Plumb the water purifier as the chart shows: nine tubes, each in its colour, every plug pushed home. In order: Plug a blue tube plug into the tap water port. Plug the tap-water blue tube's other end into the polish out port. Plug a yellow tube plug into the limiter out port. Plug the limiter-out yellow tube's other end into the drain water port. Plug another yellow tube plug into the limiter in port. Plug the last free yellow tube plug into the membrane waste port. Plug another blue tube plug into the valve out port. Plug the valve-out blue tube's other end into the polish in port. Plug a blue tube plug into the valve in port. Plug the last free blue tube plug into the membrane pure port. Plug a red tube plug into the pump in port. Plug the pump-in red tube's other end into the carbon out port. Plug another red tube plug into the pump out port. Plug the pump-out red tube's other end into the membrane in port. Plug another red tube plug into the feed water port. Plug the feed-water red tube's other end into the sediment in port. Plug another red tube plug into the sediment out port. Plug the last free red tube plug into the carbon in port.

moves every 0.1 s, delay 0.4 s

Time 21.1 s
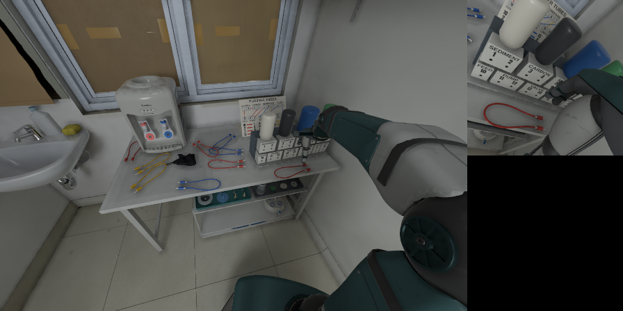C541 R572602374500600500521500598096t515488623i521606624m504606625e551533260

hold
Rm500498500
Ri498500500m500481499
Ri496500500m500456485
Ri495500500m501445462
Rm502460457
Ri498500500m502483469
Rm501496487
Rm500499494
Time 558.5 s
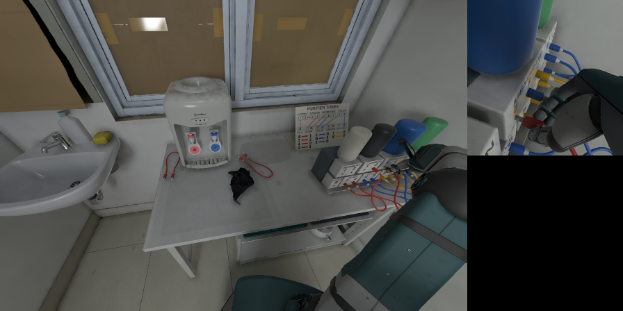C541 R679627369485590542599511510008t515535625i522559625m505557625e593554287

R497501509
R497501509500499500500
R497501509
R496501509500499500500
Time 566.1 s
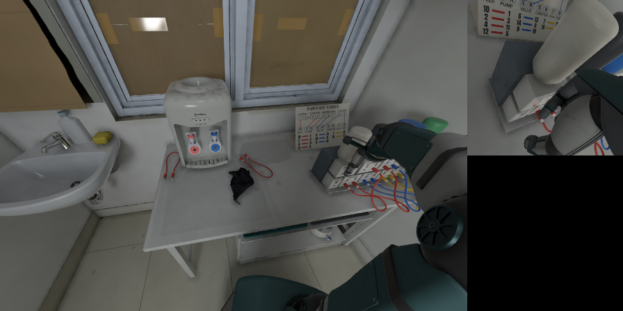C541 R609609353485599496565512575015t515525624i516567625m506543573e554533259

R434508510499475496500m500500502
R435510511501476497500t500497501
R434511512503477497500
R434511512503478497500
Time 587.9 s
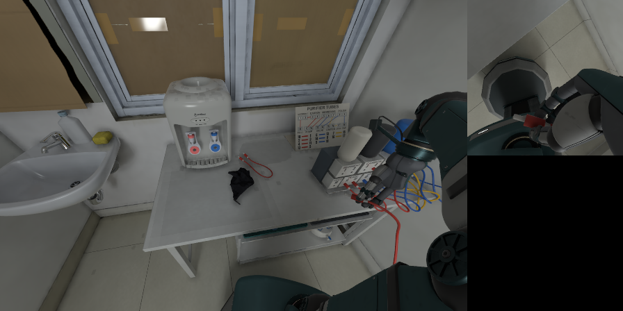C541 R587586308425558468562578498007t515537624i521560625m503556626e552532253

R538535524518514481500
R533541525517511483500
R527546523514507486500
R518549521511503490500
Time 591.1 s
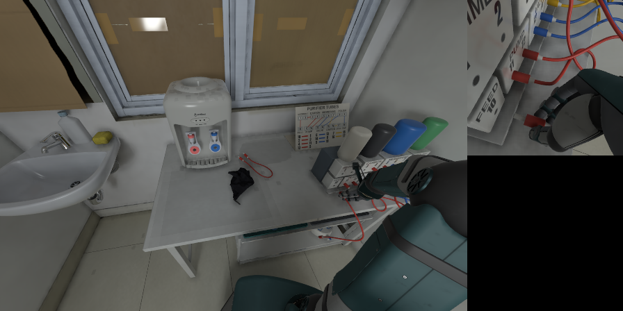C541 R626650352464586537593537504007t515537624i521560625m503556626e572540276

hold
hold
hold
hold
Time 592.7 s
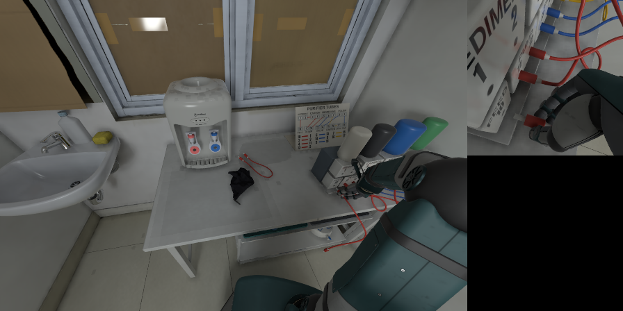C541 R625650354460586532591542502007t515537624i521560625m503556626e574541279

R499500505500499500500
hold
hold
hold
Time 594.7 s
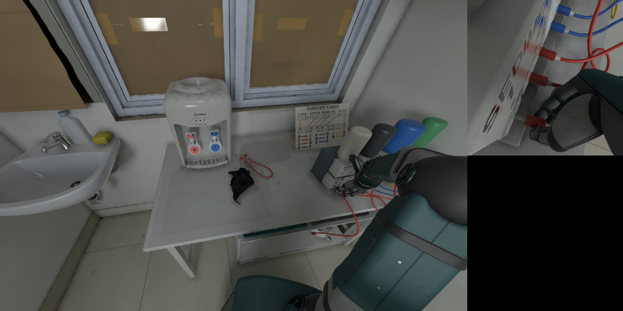C541 R624650358456585527589546501007t514537624i521561625m503556626e575543283

hold
hold
hold
hold
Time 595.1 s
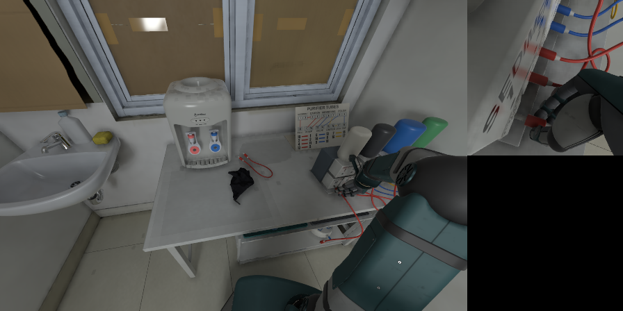C541 R624650358456585527589546501007t514537624i521561625m503556626e575543283

hold
hold
R499499499502500498500
R499498497504501497500
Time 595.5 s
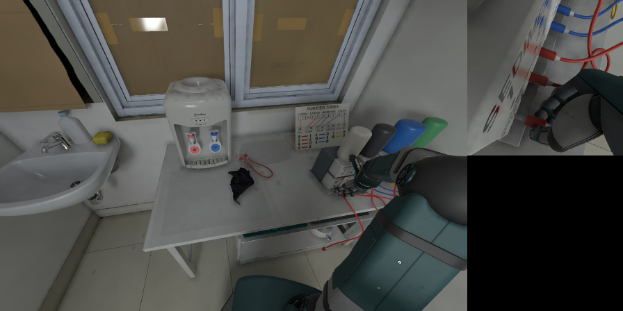C541 R624650358456585527589546501007t514537624i521561625m503556626e575543283

hold
R500499501
R500500504500499500500
R499500505
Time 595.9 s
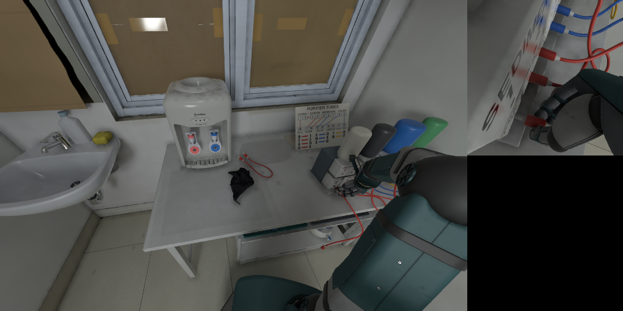C541 R624650358456586528589545502007t514537624i521561625m503556626e575543282

hold
hold
hold
hold
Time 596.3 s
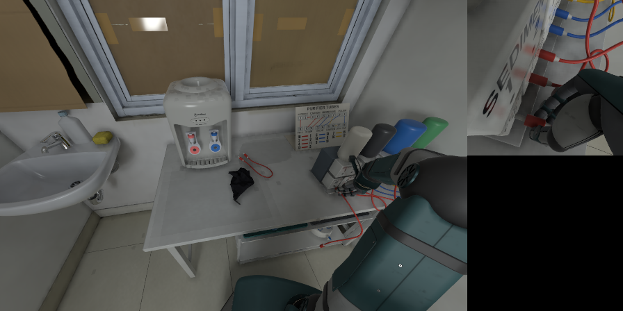C541 R624649358458586530590543503007t515537624i521561625m503556626e574542281

hold
hold
hold
hold
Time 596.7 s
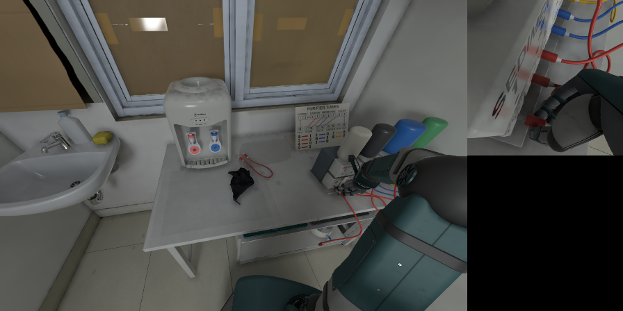C541 R624649359458586530590543503007t515537624i521561625m503556626e574542282

hold
hold
hold
hold
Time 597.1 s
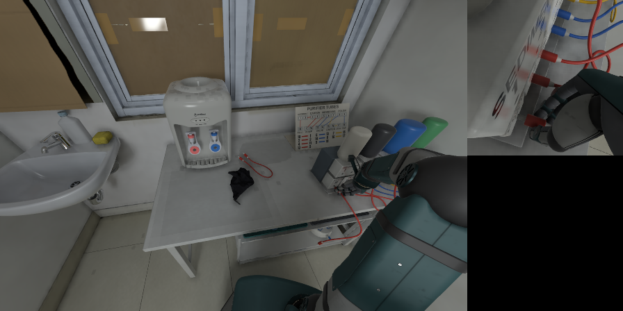C541 R624649359458586530590543503007t515537624i521561625m503556626e574542282

hold
hold
hold
hold
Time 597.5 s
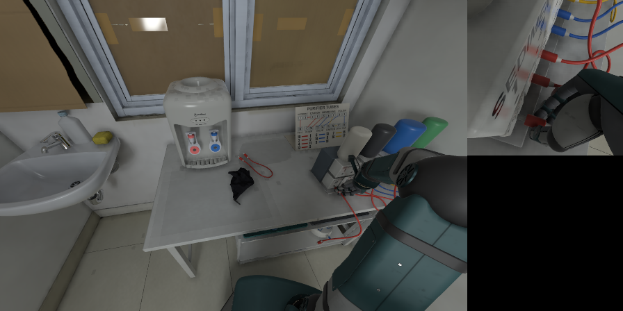C541 R624649359458586530590543503007t515537624i521561625m503556626e574542282

hold
hold
hold
hold
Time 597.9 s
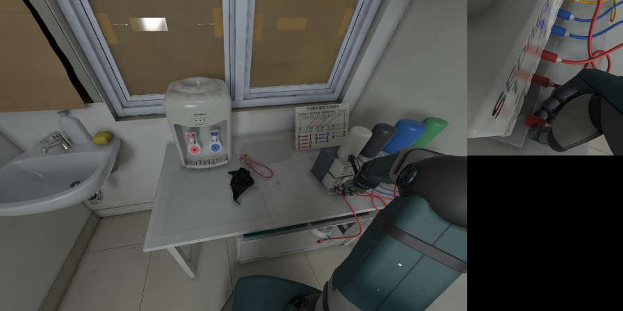C541 R624649359458586530590543503007t515537624i521561625m503556626e574542282

hold
hold
R499500502
R498500503500499500500t503522491i499484494m501492496
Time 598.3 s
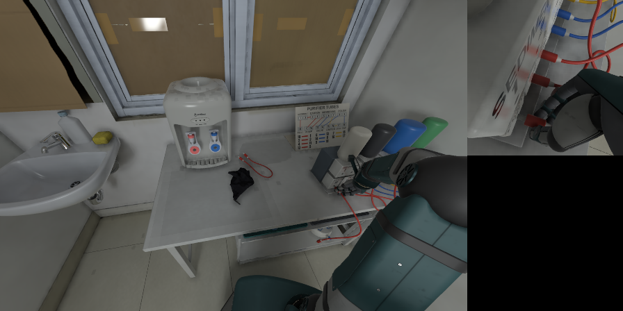C541 R624649359458586530590543503007t515537624i521561625m503556626e574542282

R497499505t503524490i499482494
R497499508500498500500t503524489m501491495
R498499509i500481493
R498500509
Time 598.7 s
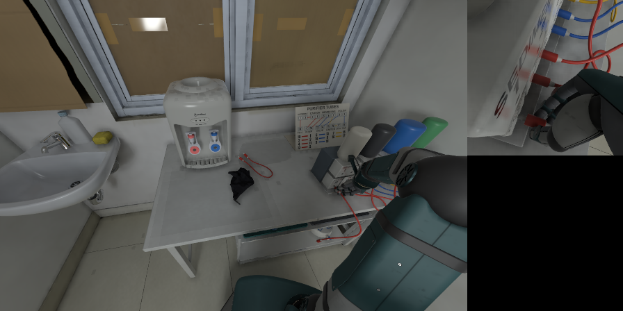C541 R624649359458586530590544503007t515537624i521561625m503556626e574542282

R498500509500499500500t504523490
R498499509
R498499507501499499500
hold
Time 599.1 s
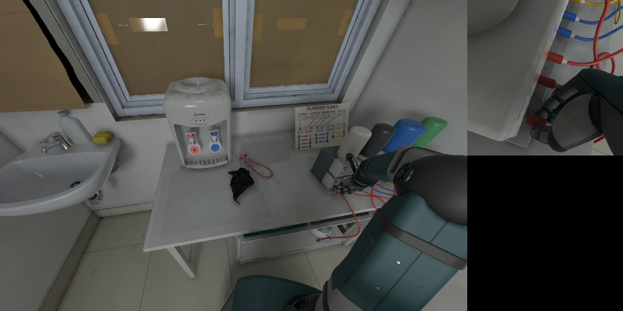C541 R623649361457586529590544504005t514539623i520562626m503557626e574543283

hold
hold
hold
hold
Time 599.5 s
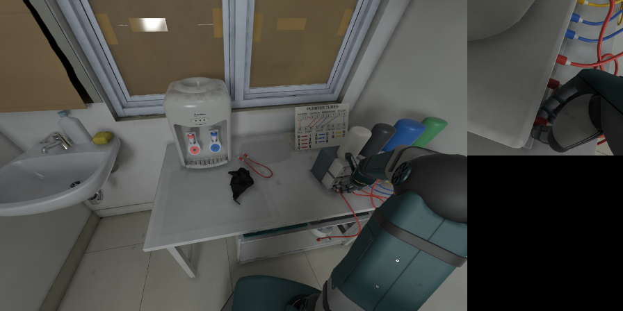C541 R623649362457586529590544505005t514539623i520562626m503557626e575543284

hold
hold
hold
R499499502500500500500
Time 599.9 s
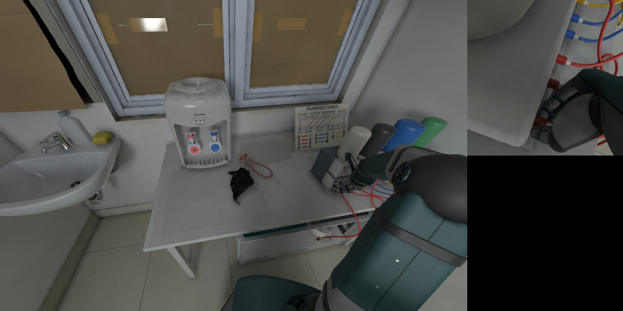C541 R623649362457586529590543505005t514539623i520562626m503557626e575543284

R500500498500501500500
R500500498
hold
hold
R500500499t503520491i499483493m501492496
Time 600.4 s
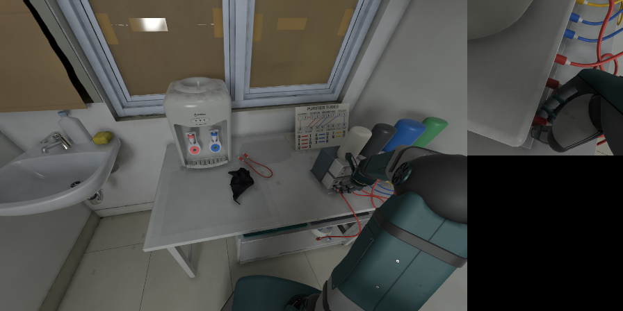C541 R623649362457586529590544505005t514539623i521562626m503557625e575543284

Rt502507497i500492497m501500498
Rt500492500i500502499m500508499
Rt500487501i500506500m500511500
Rt500486502i500506500m500510501
Rt500492501i500505500m500505501
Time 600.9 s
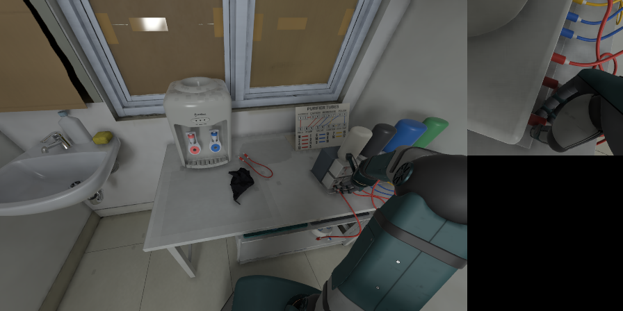C542 R623649361457586529590543504006t515539623i521562626m504557625e575543283

Rt500498500i500501500
hold
R502496500i500501500
R505489498500501500500t500499500i500501500
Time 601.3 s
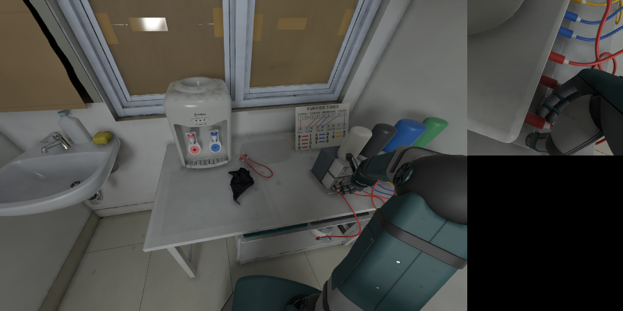C541 R623649361457586529590543504024t515528624i521567626m504567625e575543283

R509483490498501501500m500501500
R514482476494500502500
R517484463491499505500
R518488453488498507500
R518491448487497509500
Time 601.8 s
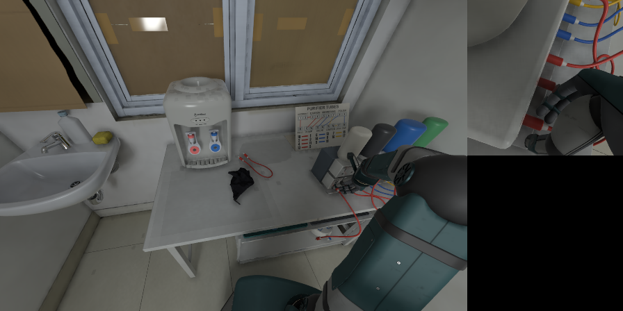C542 R624647361457586529590543504028t515526624i521569625m504568626e574543282

R519493444487497511500
R519495444489497512500
R518496443490497513500
R515507448494495510500
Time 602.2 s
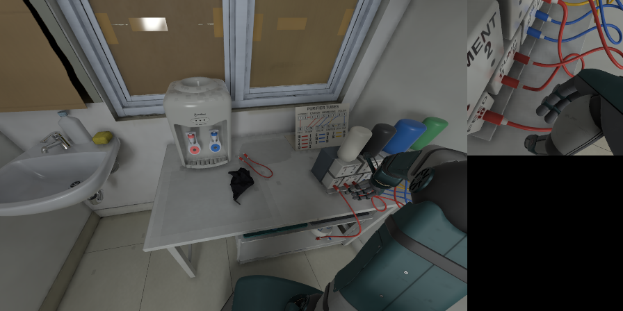C541 R630641346452586519587549499029t515525624i521569625m504569626e575541277

R509525455499491504500
R500540470503487496500
R493550486507485489500
R489556497508484484500
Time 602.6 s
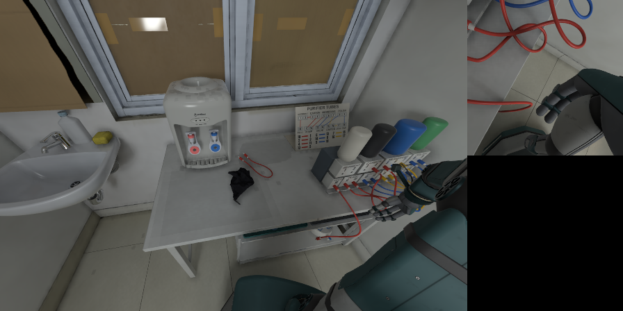C541 R637638321438578503578562493030t515525624i521569625m504569626e581541272

R488558500509484482500
R487558500508485481500
R487558500508485481500
R487558500507485480500
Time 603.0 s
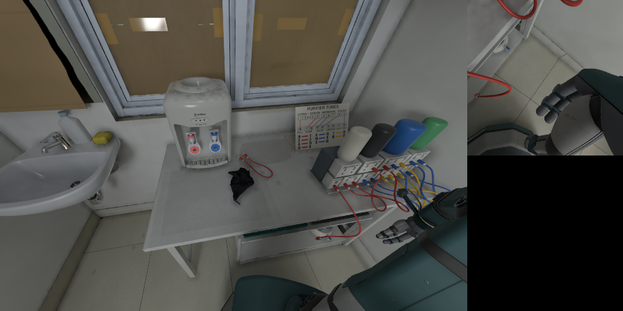C541 R639653308441581495580559508030t515525624i521569625m504569626e584542270

R487559500507485480500
R486560500506485480500
R486559500505486479500
R486559500505486479500
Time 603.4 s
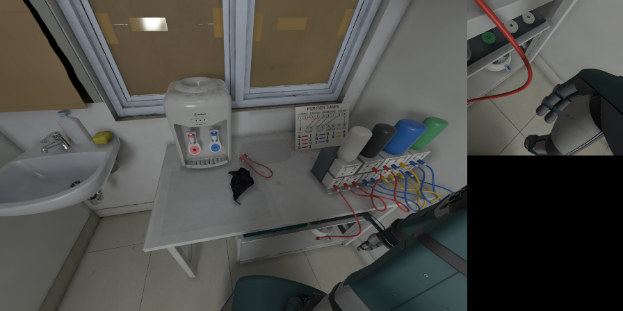C541 R634679307465594494588535534030t515525624i521569625m504569626e588545273

R486560501505487479500
R486561500504487478500
R486561500504488477500
R484556502503487476500
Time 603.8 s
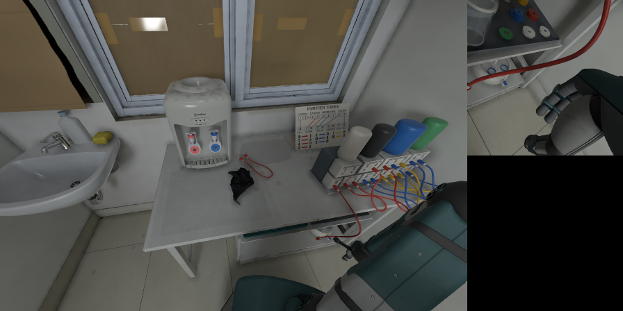C541 R630704307495600497584506554030t515525624i521569625m504569626e604562286

R479549505501484474500
R474527511499481474500
R470495518496478476500
R469471522493478478500
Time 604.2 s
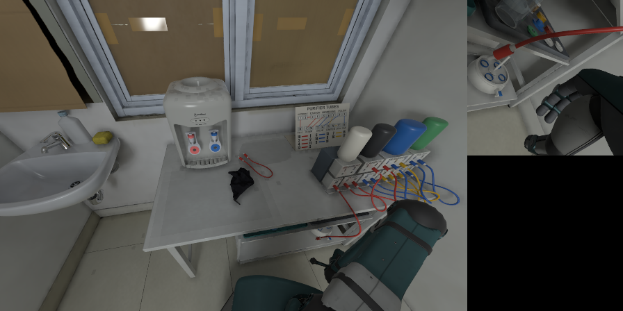C541 R626729308527596504569478569030t515525624i521569625m504569626e617600299

R469459524493478480500
R470455525493479482500
R471454524494480482500
R474459522495483483500
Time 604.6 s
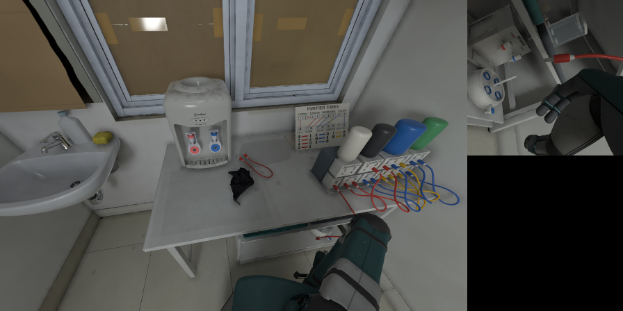C541 R617739312557581514536460584030t515525624i521569625m504569626e611628308

R480467518497486486500
R486479512499491491500
R493491505500496496500
hold
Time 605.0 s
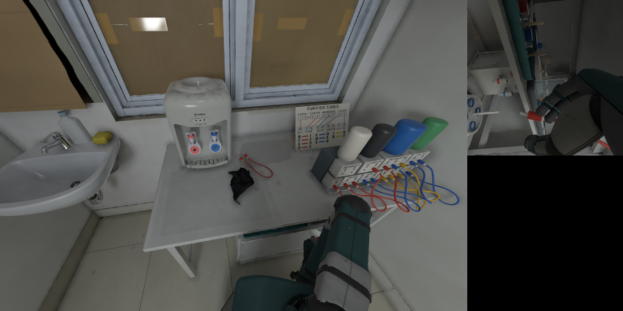C541 R605720322572565526497465594030t515525624i521569625m504569626e599618319

hold
hold
hold
R508509504498502502500
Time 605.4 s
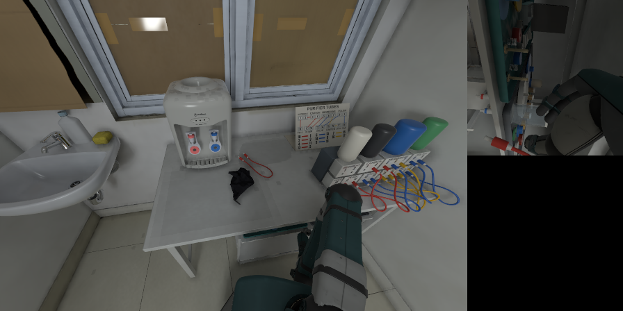C541 R599710328576555534480470593030t515525624i521569625m504569626e592611324

R516518508497504504500
R524524511496505506500
R528526512496506507500
R527520510497506505500
R523512506498505502500
